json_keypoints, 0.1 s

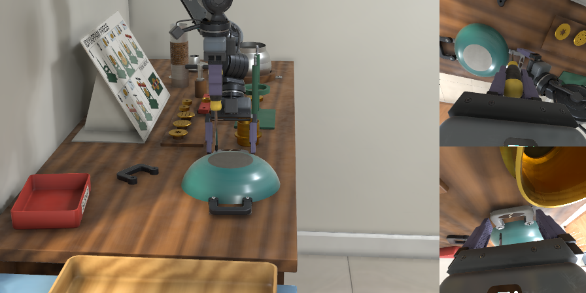R 70 -100 25, 26 43 -87, -86 51 0, 94. L 115 -91 187, 0 0 -100, -51 -86 0, 30. Base. Camera 904 1323 643, -46 -82 -35, -87 49 -1
{"right": {"points": [38.6, -151.5, 129.0, 118.6, -128.9, 25.4, 20.5, -71.1, 24.9]}, "left": {"points": [115.4, -91.3, 306.6, 102.4, -112.9, 186.6, 128.0, -69.6, 186.5]}, "base": [0.0, 0.0, 0.000]}

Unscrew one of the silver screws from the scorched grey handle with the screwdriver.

{"right": {"points": [39.0, -152.0, 127.5, 119.0, -129.5, 23.8, 20.8, -71.7, 23.2]}, "left": {"points": [116.1, -91.0, 303.9, 110.9, -100.0, 184.0, 121.2, -82.6, 183.9]}, "base": [-0.2, 0.1, 0.000]}
